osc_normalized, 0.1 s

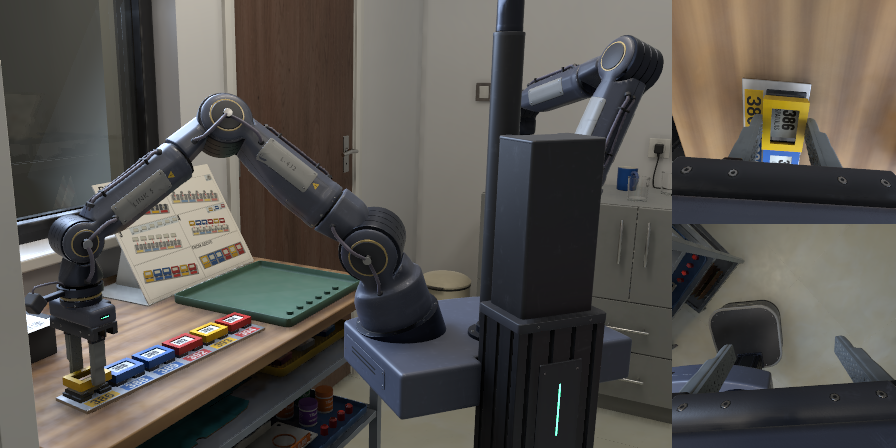R 337 -289 223, 0 0 -100, 0 -100 0, 110. L 72 698 43, 0 0 -100, 81 58 0, 45. Base. Camera -1039 677 523, 92 -34 -22, -34 -94 0

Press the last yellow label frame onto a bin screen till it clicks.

[0.000, 0.000, 0.000, 0.000, 0.000, 0.000, -1.00, 0.001, -0.001, -0.018, 0.000, 0.000, 0.000, 0.39, 0.000, 0.000, 0.000]
